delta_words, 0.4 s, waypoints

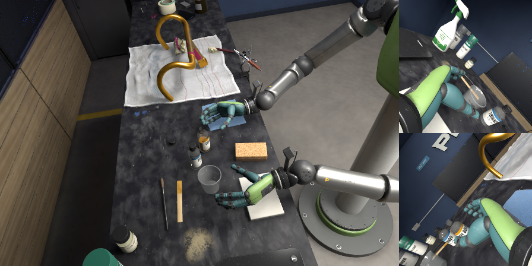R -35 739 702, -60 8 -79, -80 0 60, 73, tips 15 3 124, 21 91 126, 4 91 125, -12 91 122, -27 92 108. L 2 738 449, -87 20 45, 46 0 89, 96, tips 15 12 123, 21 -106 124, 4 -106 125, -13 -107 122, -28 -104 102. Camera 825, -8 75 66, 99 11 0

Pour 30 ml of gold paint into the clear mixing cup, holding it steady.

R left 8 down 6 near 9 close 11t500507500i500496500m500495500r500495500l500495501 L left 9 down 9 away 6 tipaway 0 close 2t500496501i500505501m500505500r500505500l500503502
